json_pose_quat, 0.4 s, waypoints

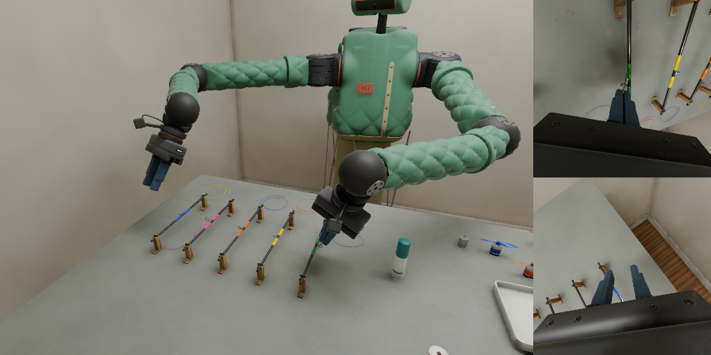R 894 -606 949, 49 -30 -82, -53 -85 0, 30. L 916 -155 858, -22 -27 -94, -41 -84 34, 1. Camera 1506 -152 1304, -87 -21 -44, -22 97 -2
{"right": {"position": [0.894, -0.606, 0.949], "rotation": [0.082, 0.917, -0.262, 0.290], "gripper": 0.030}, "left": {"position": [0.916, -0.155, 0.858], "rotation": [0.162, 0.957, -0.230, -0.077], "gripper": 0.001}}

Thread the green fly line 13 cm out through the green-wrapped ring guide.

{"right": {"position": [0.894, -0.605, 0.949]}, "left": {"position": [0.920, -0.156, 0.860], "rotation": [0.162, 0.962, -0.206, -0.076], "gripper": 0.013}}
